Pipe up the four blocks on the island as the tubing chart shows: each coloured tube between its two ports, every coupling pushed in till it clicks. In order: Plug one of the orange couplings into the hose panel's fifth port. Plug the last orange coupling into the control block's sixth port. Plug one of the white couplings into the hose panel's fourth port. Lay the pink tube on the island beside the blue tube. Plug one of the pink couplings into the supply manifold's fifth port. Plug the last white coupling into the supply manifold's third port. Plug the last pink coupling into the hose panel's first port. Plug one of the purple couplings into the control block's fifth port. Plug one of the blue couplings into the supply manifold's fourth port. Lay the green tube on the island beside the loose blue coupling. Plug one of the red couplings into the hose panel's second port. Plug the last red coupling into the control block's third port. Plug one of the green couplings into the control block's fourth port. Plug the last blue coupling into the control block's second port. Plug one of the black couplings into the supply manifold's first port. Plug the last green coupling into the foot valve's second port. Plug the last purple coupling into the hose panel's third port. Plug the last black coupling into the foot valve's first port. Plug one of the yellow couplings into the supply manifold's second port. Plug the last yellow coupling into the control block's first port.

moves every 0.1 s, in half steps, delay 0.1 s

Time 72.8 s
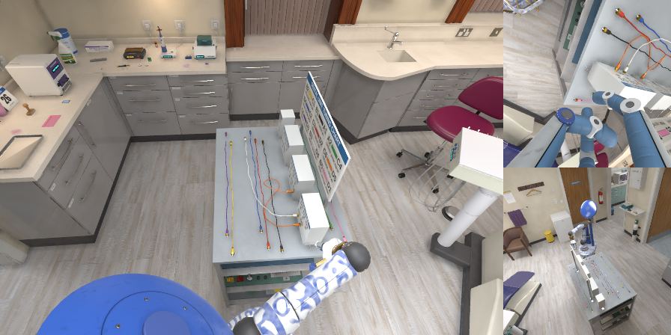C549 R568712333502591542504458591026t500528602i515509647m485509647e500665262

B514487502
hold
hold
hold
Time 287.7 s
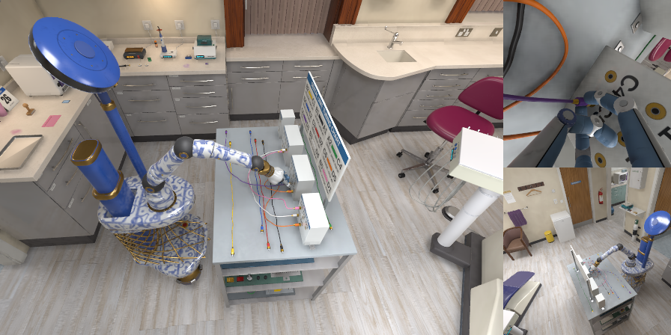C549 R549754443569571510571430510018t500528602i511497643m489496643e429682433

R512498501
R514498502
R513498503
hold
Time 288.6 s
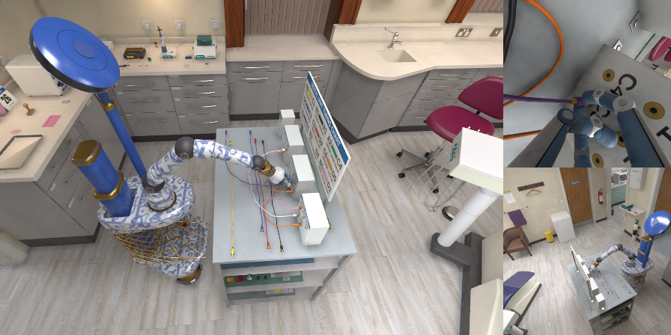C549 R550753443569571510571430510019t500528602i511494642m489493642e430683433

Rt500500499
hold
Ri476503487
Rt500500501
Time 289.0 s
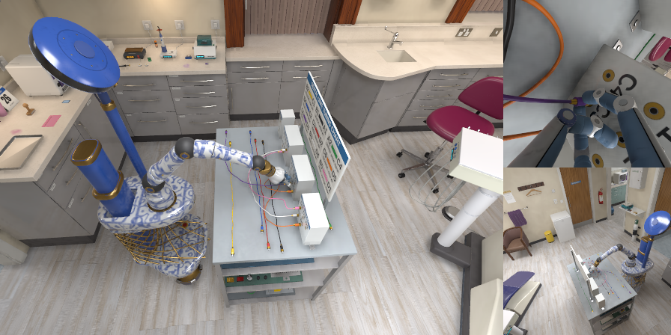C549 R550753443569571510571430510019t500528601i511495641m489493642e430683433

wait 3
R509498500
R512498501501498497500
R513498500
R515498499
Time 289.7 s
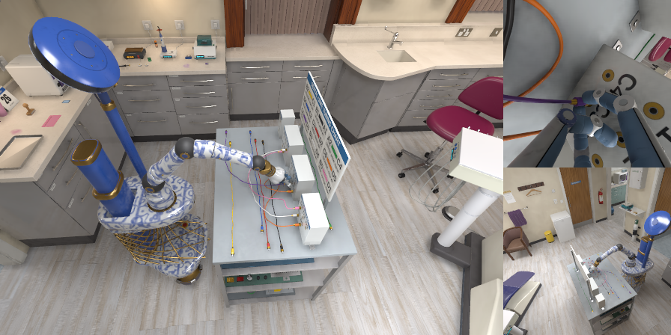C549 R550753443569571510571430511020t500528602i511494641m489492641e430683433

R513498500
hold
hold
hold
hold
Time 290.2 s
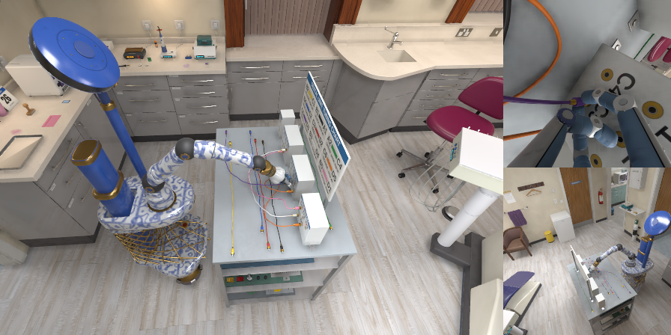C549 R551753443569571511570430511021t500528602i511493640m489491641e430684433

R513500500
R515500499499498498500
R518500500
R518500500
hold
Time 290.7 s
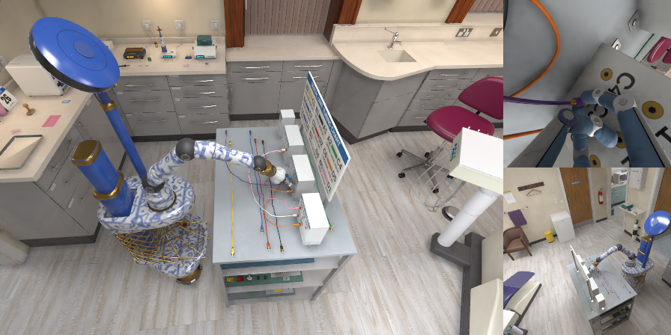C549 R552753443569571511570430512021t500528602i511493640m489491641e431684432

hold
R499500498
R488500499
R481500498
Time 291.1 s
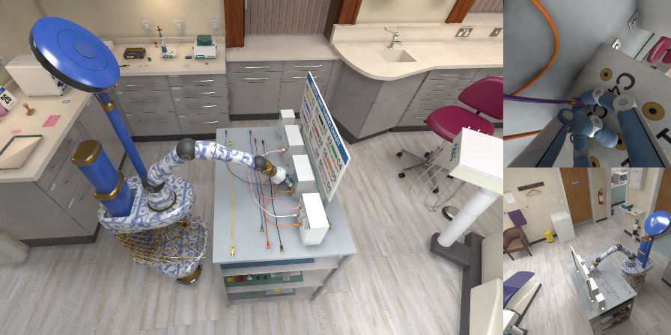C549 R551753443569571511570430512019t500528602i511495641m489493642e430684432

R477500498
R481498498
hold
hold
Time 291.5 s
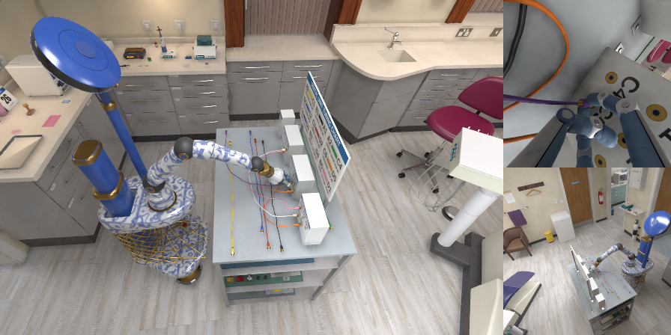C549 R549754443570571511570429512017t500528602i510503644m488500645e428682432

hold
Rt500500499i491499494m507501496
Ri510505499m490506499
hold
Ri510504498m490504498
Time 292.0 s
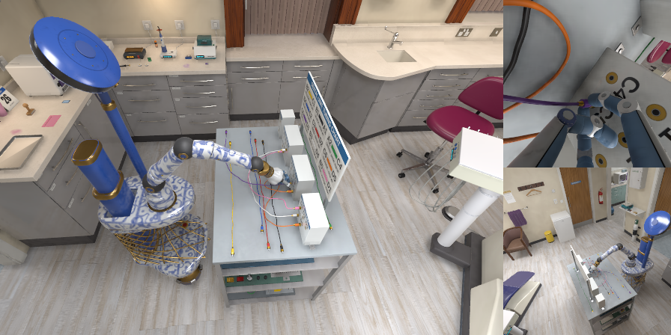C549 R548754443570571511570429512019t500528601i510505643m488502644e428682432

Rt500500501i505503502m497503502
Ri499501503m503502503
Ri496500503m505502503
Ri496500502
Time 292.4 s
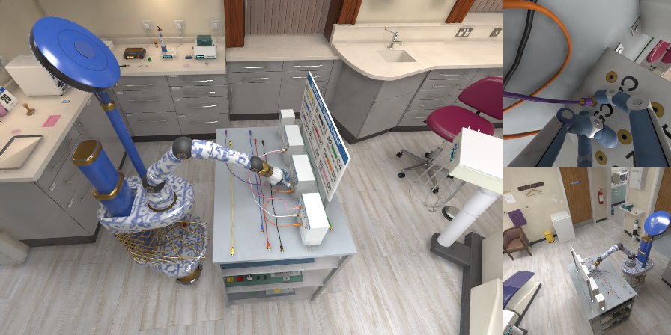C549 R548753443570571511570429512032t500528602i520509644m480507645e428682432

Ri497500501m503501500
Rm502501500
hold
hold
R485476501
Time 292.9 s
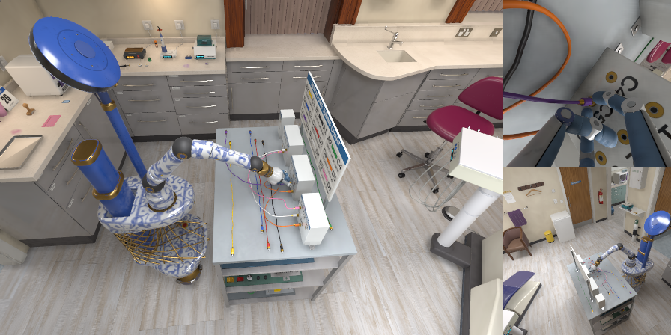C549 R548753443570571511570429512027t500528602i515509646m485509646e428682432

R470452506500498500500
R459434525500486500500
R458430545501472502500
R455430562501464502500
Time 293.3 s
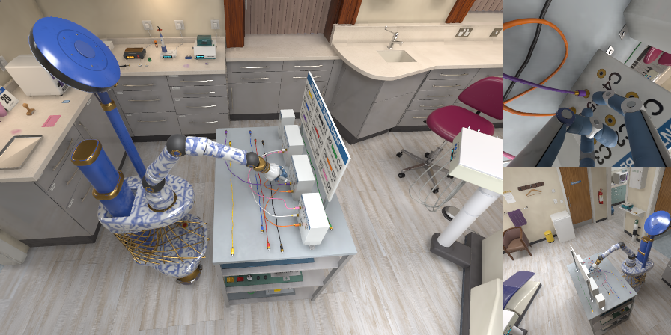C549 R541743447569571516569429516026t500528602i515509646m485509646e419676431

R455434576500460500500
R456448586500460500500
R457460593501460502500
R459476598501460502500
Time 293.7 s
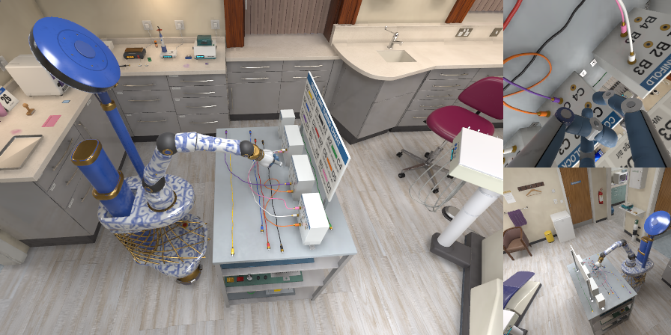C549 R532732461563571531563429533026t500528602i515509646m485509646e413673429

R462486604503458501500
R463494605503460501500
R465498606502460499500
R464500609500460500500
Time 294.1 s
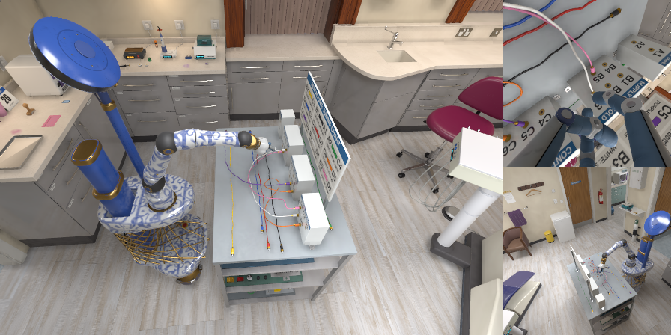C549 R522728485550571550550429550026t500528602i515509646m485509646e414673431

R465500606500460500500
R465500606500460500500
R464502604503460501500
R466506604503462501500
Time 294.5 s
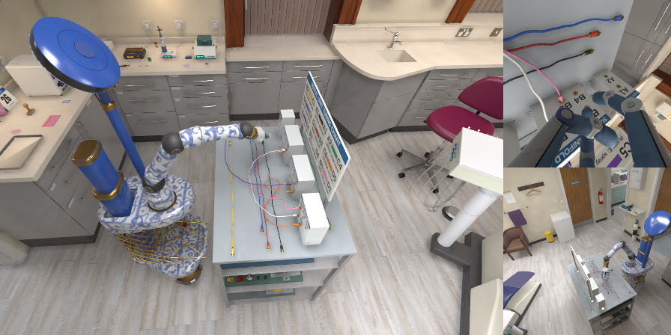C549 R515728506536571561535430562026t500528602i515509646m485509646e419676433

R466510604500462500500
R464522604500460500500
R468536598502462499500
R470554588503464501500
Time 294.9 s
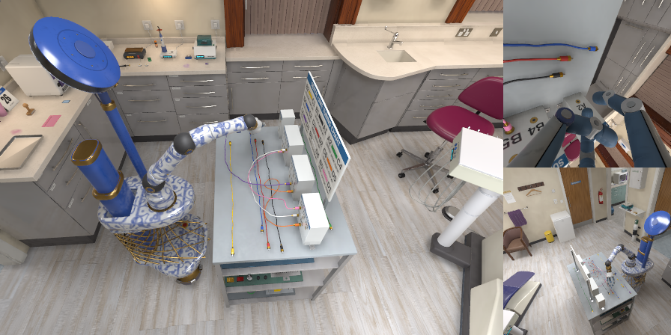C549 R506731528516571568516430569026t500528602i515509646m485509646e429682440

R472568583501464502500
R475578572500468500500
R479580562502474499500
R485572541502486499500
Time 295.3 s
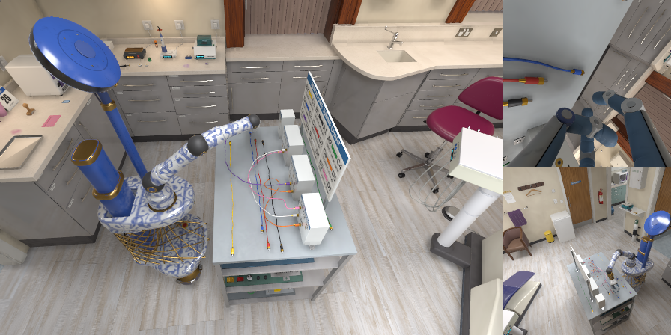C549 R499746548496571570496430571026t500528602i515509646m485509646e442697450

R490558521
R494532505
hold
hold
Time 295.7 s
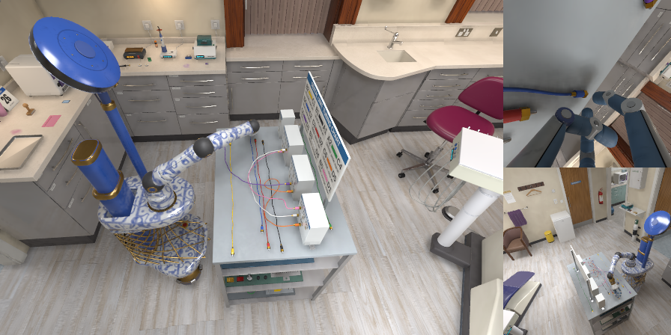C549 R497757552493571570493429570026t500528602i515509646m485509646e444700451

hold
R503516501500502500500
R504532500500506500500
R503536501
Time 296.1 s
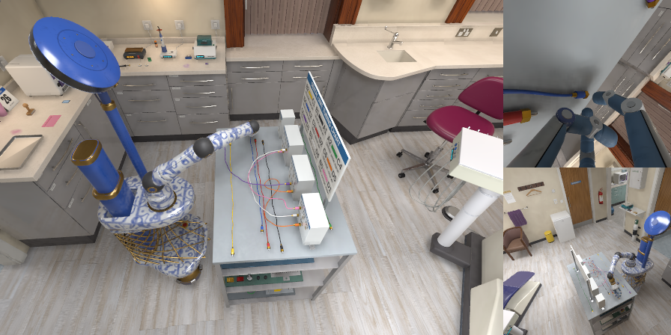C549 R497758552494571571494429570026t500528602i515509646m485509646e444700451

R500528500
R500516500
Ri500499501m500500501
Ri500497501m500498501
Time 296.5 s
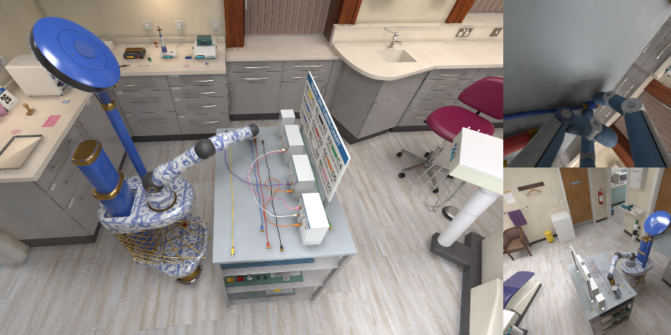C549 R498763552495570571495429570027t500528602i515511646m485510646e445702451

Ri500495501m499496501
Ri492491500m507492500
Ri484486490m516487490
Rm516488490
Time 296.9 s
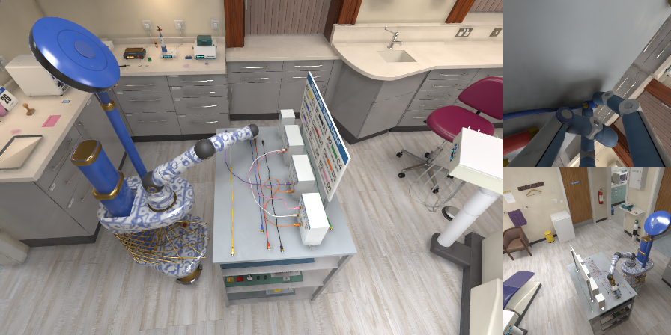C549 R498763552495570571495429570024t500528602i513509648m487509648e445702450

Ri488488490m512490491
Ri490491493m510492494
Rm510493494
Ri491492494
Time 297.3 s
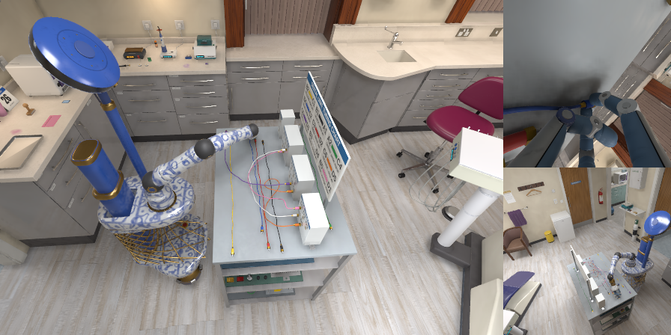C549 R498763552496570571495429570020t500528602i511506646m489505646e445702451

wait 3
R501506497
R501504497t500500499
Rt500500498
hold
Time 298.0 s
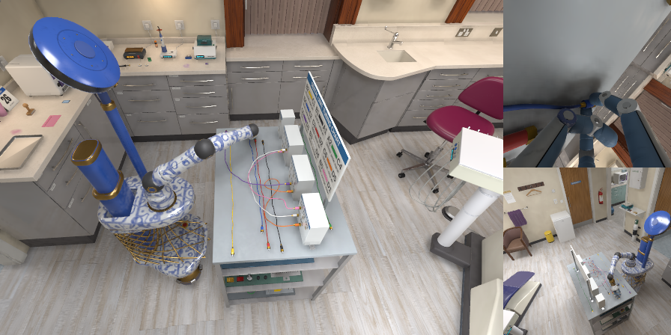C549 R498763552495570571495429570019t500528602i512505646m489505645e445702451

hold
Rt500500501
Ri488495495m511496495
Rt500500502i484494493m516494493
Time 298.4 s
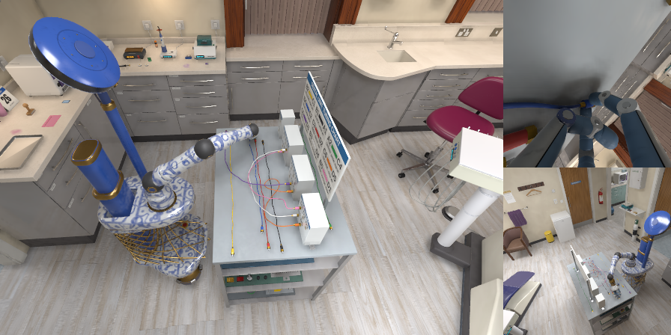C549 R498763552495570571495429570019t500528601i512505646m489504645e445702451

hold
hold
Ri484493492
Rt500500499
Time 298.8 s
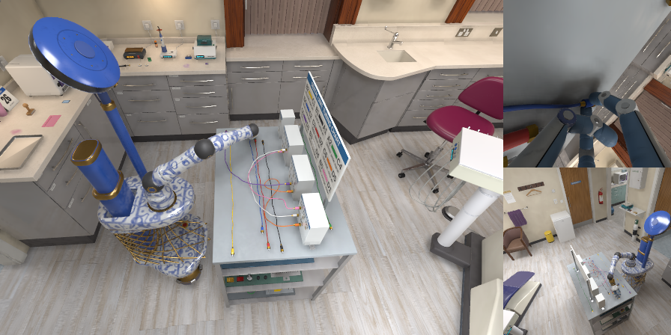C549 R498762552495570571495429570019t500528602i511505647m489504646e445702451

Rt500500498
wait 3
R500486500498504501500t500500502
R499468498498512501500
R503456492499522498500i484497492m516497492
